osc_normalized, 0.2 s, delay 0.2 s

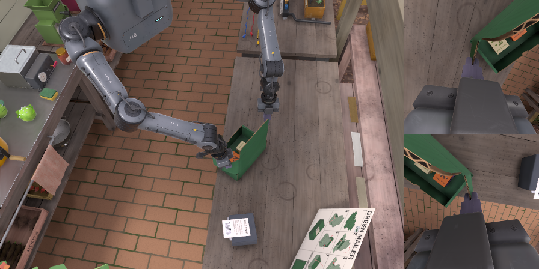R 570 -59 194, 14 21 -97, 83 -55 1, 2. L 544 237 194, 18 -18 -97, -72 -70 -1, 2. Base. Camera 995 -475 1408, -43 31 -85, 69 72 -9

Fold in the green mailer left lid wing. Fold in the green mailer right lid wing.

[-0.031, 0.034, 0.001, -0.006, -0.001, -0.226, 1.00, -0.022, -0.037, 0.000, -0.007, -0.003, 0.226, 1.00, 0.000, 0.000, 0.000]
